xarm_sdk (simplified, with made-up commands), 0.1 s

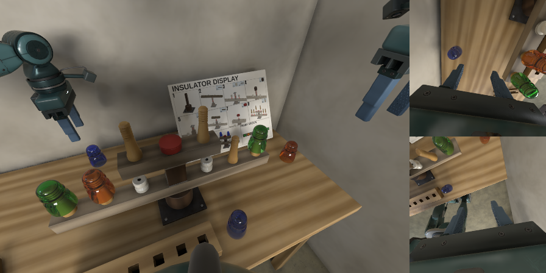R 372 -298 376, 1 0 -100, 24 -97 0, 59. L 507 358 229, -1 -1 -100, -93 -37 2, 62. Base. Head 0 40. Camera 114 0 534, 76 0 -64, 0 -100 0
right.set_servo_cartesian([371.6, -297.6, 376.4, 179.9, -0.5, 14.1])
right.set_gripper_position(456)
left.set_servo_cartesian([507.3, 358.4, 229.0, 179.0, -0.4, -68.2])
left.set_gripper_position(479)
base.move(0.0, 0.0, 0.0)
head.move(0.0, 40.1)

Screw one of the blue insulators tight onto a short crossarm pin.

left.set_servo_cartesian([539.2, 380.5, 201.0, 179.0, -0.4, -43.7])
head.move(0.2, 40.2)
